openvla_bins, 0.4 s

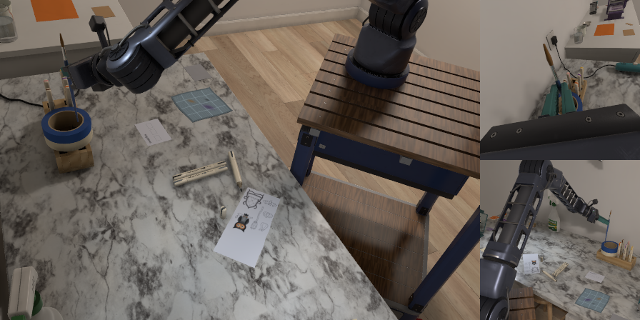R -367 -195 949, -78 -10 62, 58 -50 65, 8. Camera 1565, 11 -72 -69

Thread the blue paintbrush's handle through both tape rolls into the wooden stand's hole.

126 127 129 131 126 128 0
